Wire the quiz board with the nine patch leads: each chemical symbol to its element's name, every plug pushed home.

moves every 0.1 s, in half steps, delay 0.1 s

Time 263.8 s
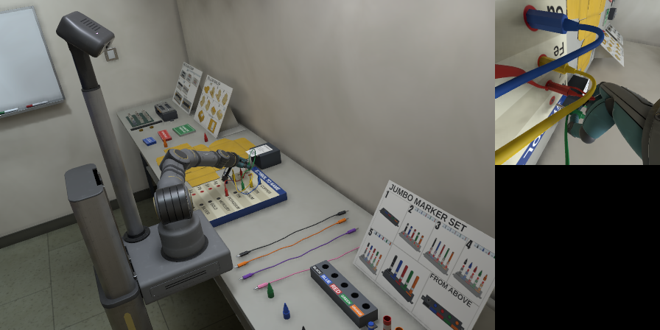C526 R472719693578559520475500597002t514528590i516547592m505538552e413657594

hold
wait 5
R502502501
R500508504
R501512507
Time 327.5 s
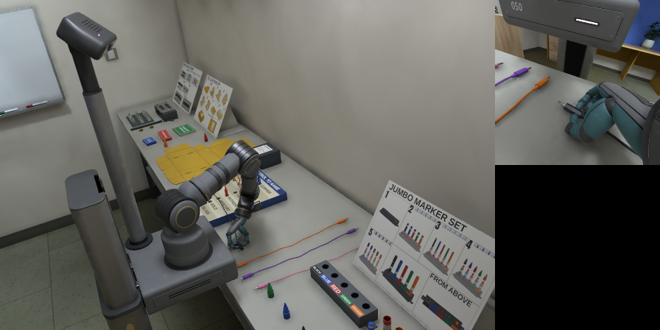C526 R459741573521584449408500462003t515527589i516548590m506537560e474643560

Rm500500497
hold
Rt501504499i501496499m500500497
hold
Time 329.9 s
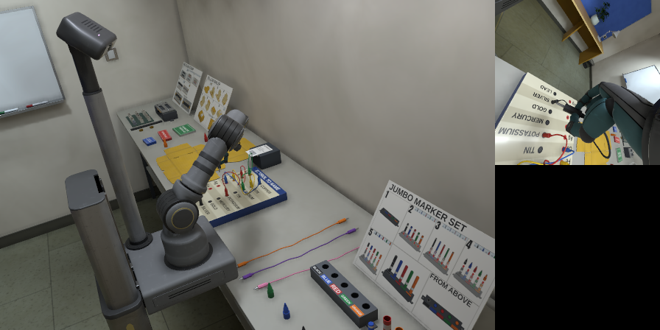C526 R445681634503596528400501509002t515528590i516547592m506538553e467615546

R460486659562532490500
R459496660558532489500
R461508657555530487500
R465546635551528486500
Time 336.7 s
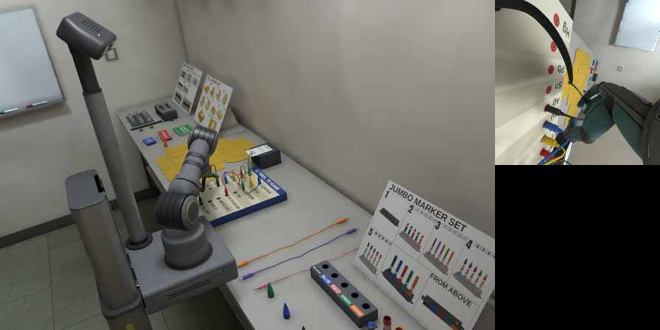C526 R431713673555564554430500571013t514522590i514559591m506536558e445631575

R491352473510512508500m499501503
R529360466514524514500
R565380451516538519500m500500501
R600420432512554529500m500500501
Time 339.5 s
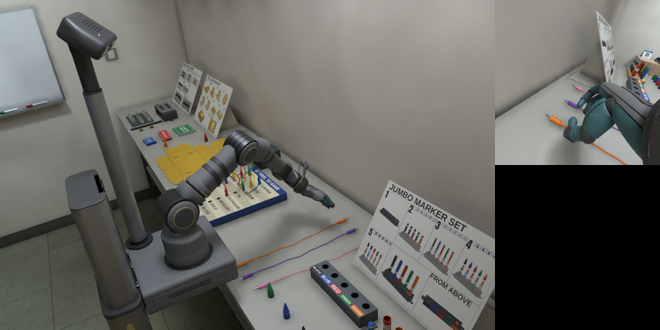C526 R544720593548584524549497413013t514522590i514558592m505537562e476631551

R513554490
R507534494
hold
hold
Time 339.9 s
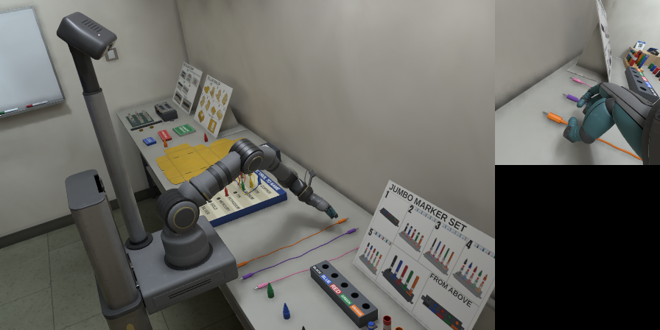C526 R546728591550584523542500409013t514522590i514558592m505537562e478639553

hold
hold
R511508504
R522518509
R535532514501500503500
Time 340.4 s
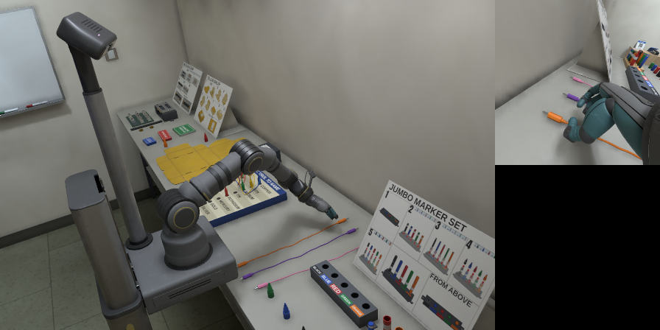C526 R546729591550584523542500409013t514522590i514558592m505537562e478640553

R541540516
R536544512
R529544509
R517538505
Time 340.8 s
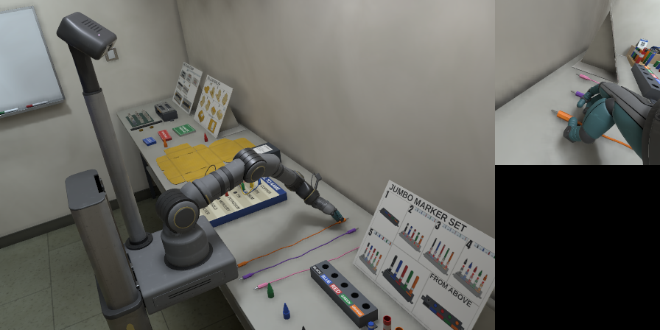C526 R552735594549584523542500409013t514522590i514558592m505537562e479649555

R510530502
R504520500
hold
hold
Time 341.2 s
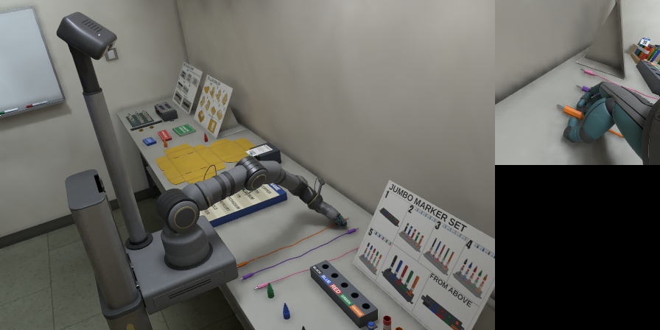C526 R554740594549584523542500409013t514522590i514558592m505537562e479656556

hold
hold
hold
hold
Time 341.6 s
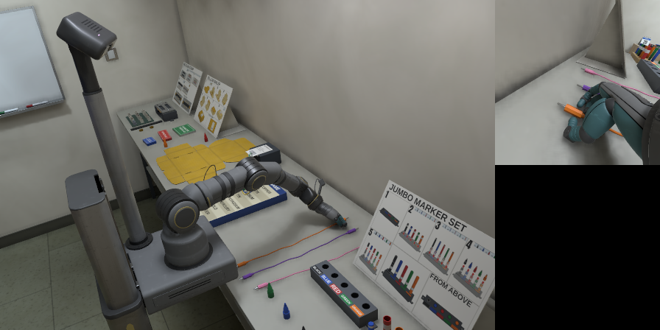C526 R554741594549584523542500409013t514522590i514558592m505537562e479657556

Rt500502500i500497500
Rt500504500i500495500
hold
Rt501503500i501495500
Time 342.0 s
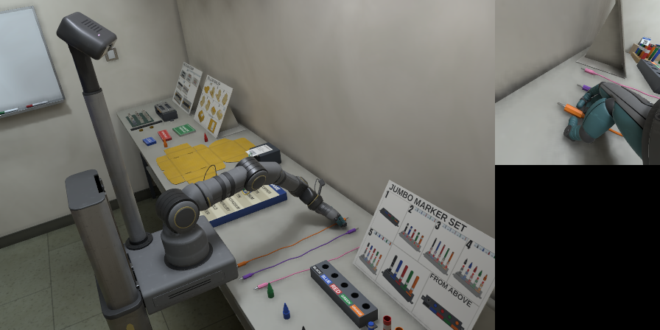C526 R554741594549584523542500409009t514524590i515555592m505537562e479657556

Rt501502500i501495500
Rt500502500i500495500
Rt500502500i500495500
Rt500499500i500499499
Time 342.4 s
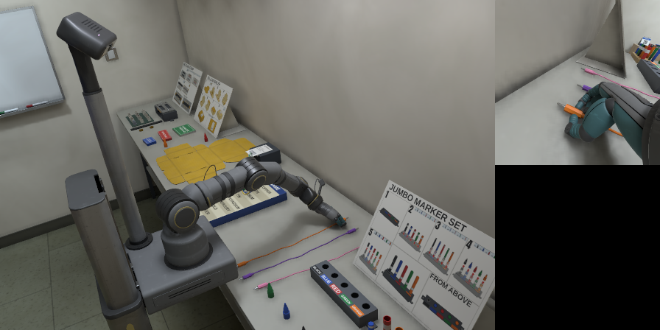C526 R554741594549584523542500409004t515526590i515550592m505537562e479657556

Rt500501499i501497498
Rt500505497i501494496m500500497
Rt501509496i502492496
Ri501493496
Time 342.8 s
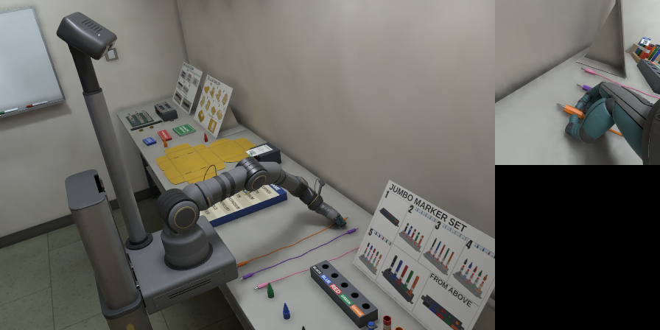C526 R554741594549584523542500409003t514527590i515548591m505537561e479657556

Rt501509497i501492497m500500497
hold
Rm500500497
Ri502492495m500500497
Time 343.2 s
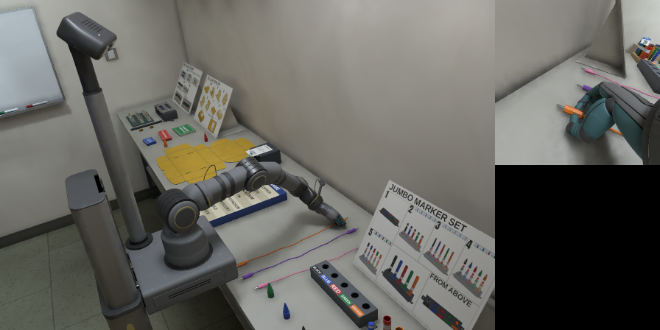C526 R554741594549584523542500409002t514527590i515547592m505537557e479657556

hold
R500496500t502511495i502490494m500500498
R500484500t502514492i502487492m500501498
R500466500498498499500t502515492
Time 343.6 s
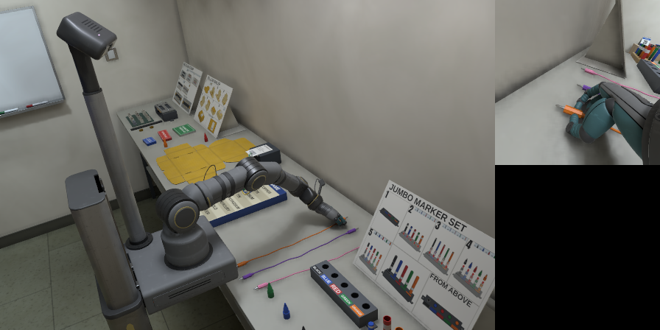C526 R554740594549584523542500409002t514527590i517547591m505537554e479657556

R501442498498496499500t503516492i502486492
R503420499494490498500
R503394499488478497500m500500499
R499374502479464498500i503486491
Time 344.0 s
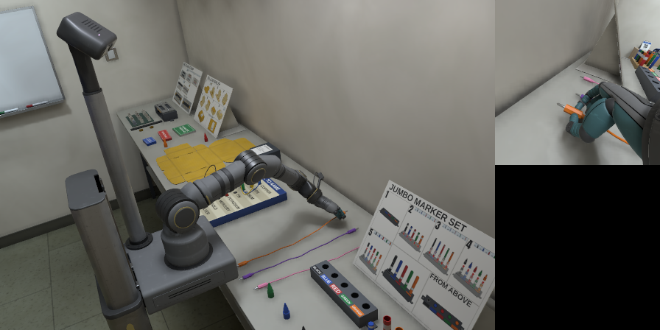C526 R554731594549584523545498411002t515528590i515547592m505538553e480650555

R480360511471450497500
R457360526466438499500
R425380547460426503500
R396406566457416506500
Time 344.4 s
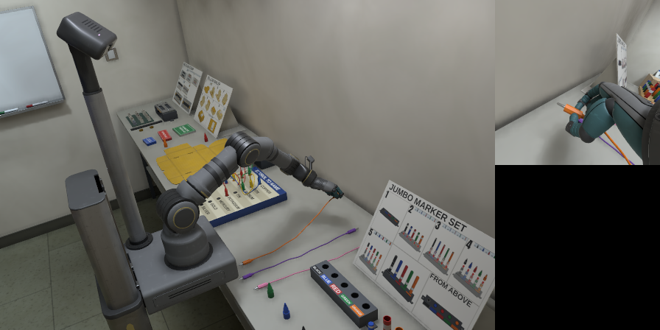C526 R550710597543587523568486428002t515528590i516547592m505538552e476632550

R376436579456410508500
R364454588456406508500
R358470590455404506500
R355480593454402501500e460462497
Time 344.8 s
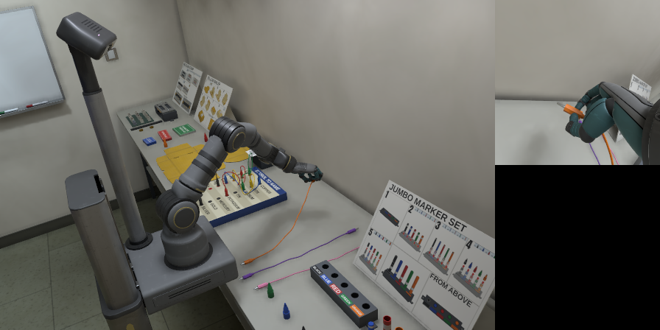C526 R531700610529594519593476473002t515528590i516547592m505538552e468617548

R355488593454398492500
R355492593453398483500
R358496590452398474500
R362498587452400464500
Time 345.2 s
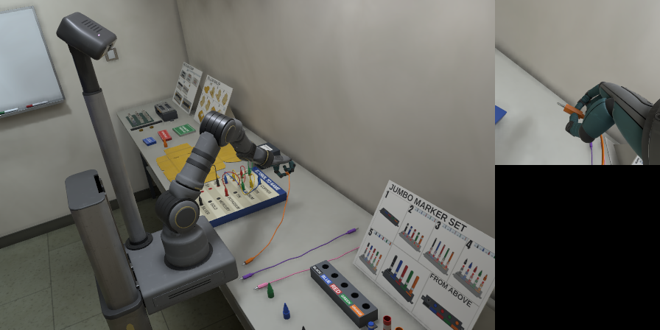C526 R508698625526596508591473532002t515528590i516547592m505538552e461612548

R366502582453402455500
R367504578454404449500
R370506577456406444500
R371510575458406442500
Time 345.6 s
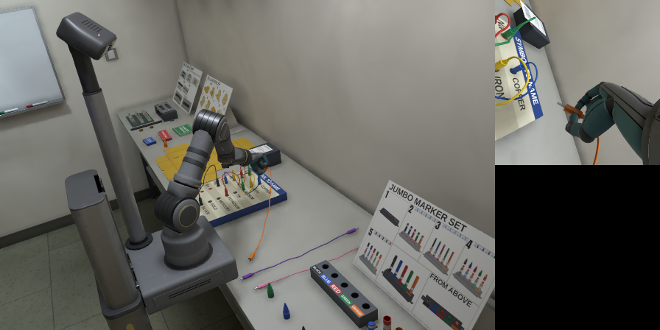C526 R487698638546589502552471580002t515528590i516547592m505538552e455612554

R369512575461408441500
R369514575467412444500
R376522569471420448500e469530546
R391530562476430454500e476536544
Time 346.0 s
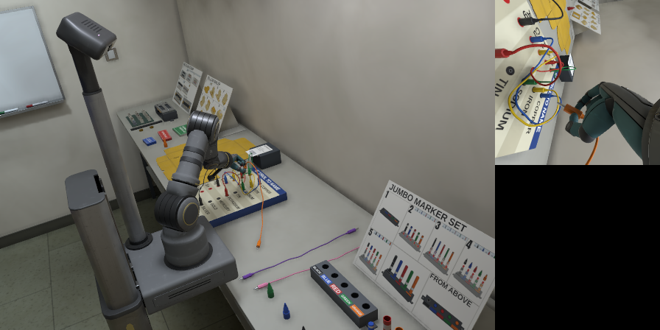C526 R468700650568572514499482598002t515528590i516547592m505538552e449614561

R423548542477448465500
R455564525482464475500
R481576510487480484500
R495578502t501515492i503485490
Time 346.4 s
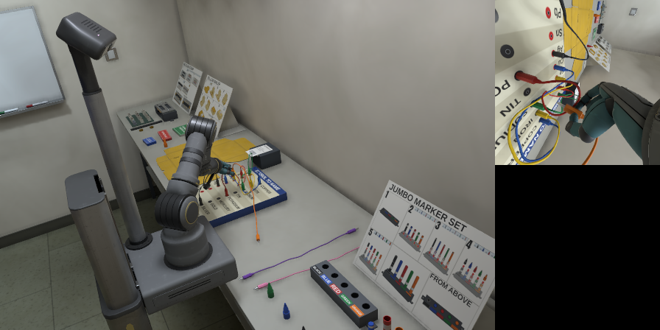C526 R456707658576560526469498595002t515528590i516547592m505538552e446620568

R500570500
R501556498500498500500
R501536498
hold
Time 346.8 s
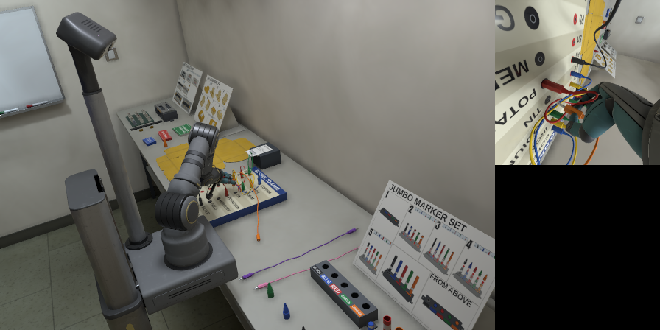C526 R455718658576559527467500594002t515528590i516547592m505538552e446628573

hold
hold
hold
hold
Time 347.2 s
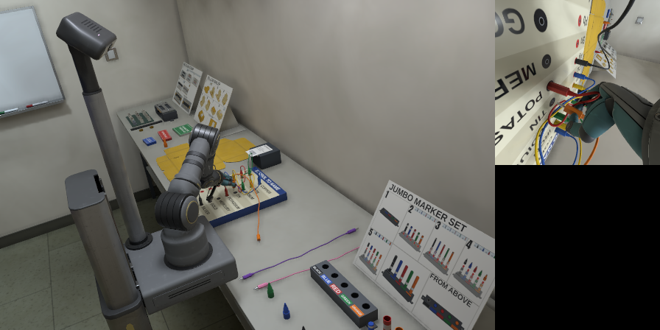C526 R455719658576559527466500594002t515528590i516547592m505538552e446629573

hold
R503504499
R506510500
R507514503
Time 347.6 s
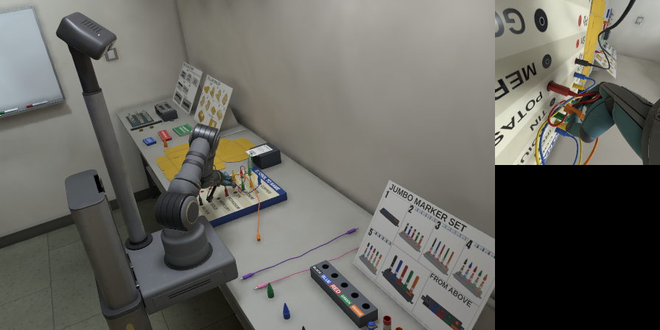C526 R455720658576559527467500594002t515528590i516547592m505538552e446629573

R509514506
R507512505
R507510505
R504508501
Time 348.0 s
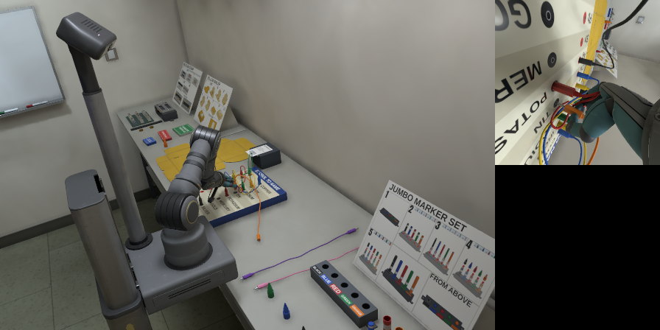C526 R456722659576559527467500594002t515528590i516547592m505538552e447631574

R502508501
hold
hold
hold
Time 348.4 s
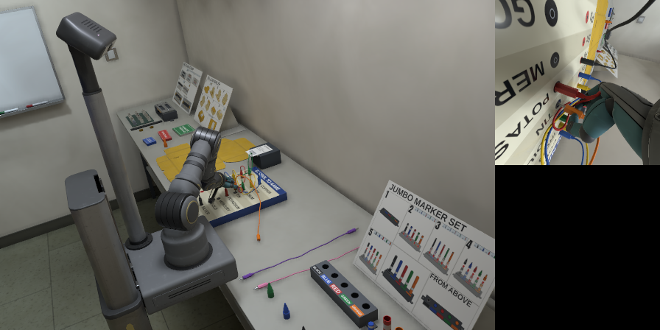C526 R456723660576559527467500594002t514528590i516547592m505538552e447633575

R496500494499500504500t502516491i503484489
R489500489497500507500t503517490i504483488
R490508487496500509500
R493516491496500511500
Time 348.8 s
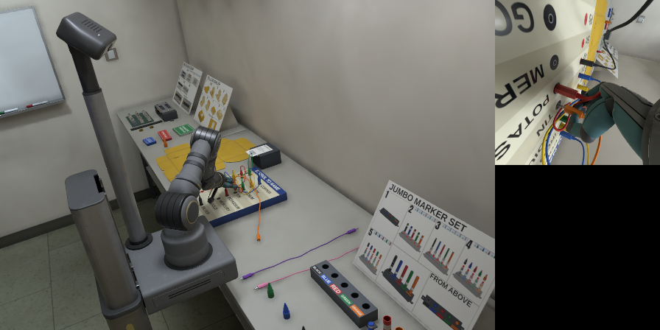C526 R456723659575561526467500594002t514528590i515547592m505538552e447632575

R499520493
R500522494498498506500
R500518494499488502500
R500516494499480502500
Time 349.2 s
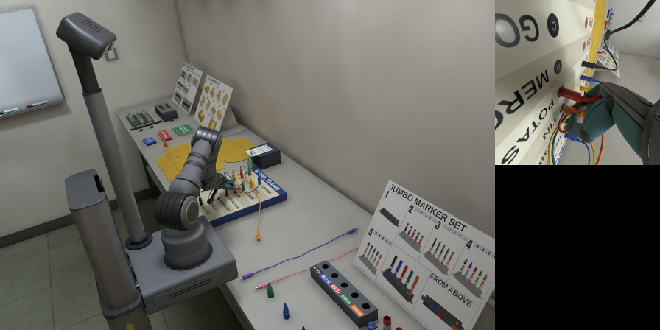C526 R455725659573564526467500594002t515528590i515548592m505538552e447632574

R500516494499472502500e533504487
R503516493497470501500e538508487
R503518493497468501500
R503520493497466501500
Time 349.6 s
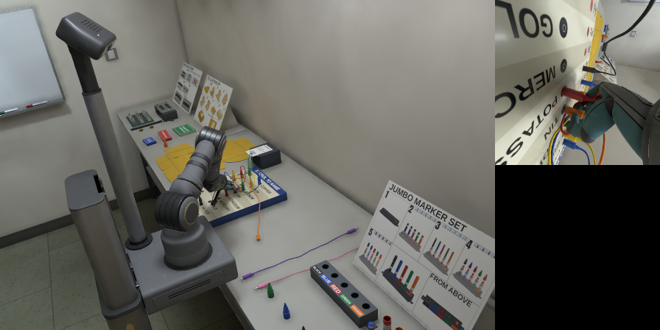C526 R455726659568564536454499589002t514528590i515548592m505538552e451632573

R503520493497466501500
R505516493500468500500
R503514493500476500500
R502514494
